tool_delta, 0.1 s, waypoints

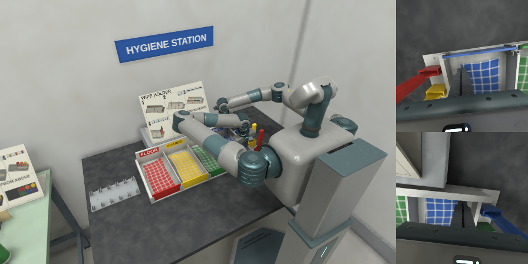R 166 959 1233, 16 98 8, 88 -17 44, 2. L 258 959 1048, 16 98 8, -88 17 -44, 2. Base. Camera 982, -2 60 80, 100 4 0

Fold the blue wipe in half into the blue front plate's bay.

R499499502500500500499 L500501500498500500499 B501500500
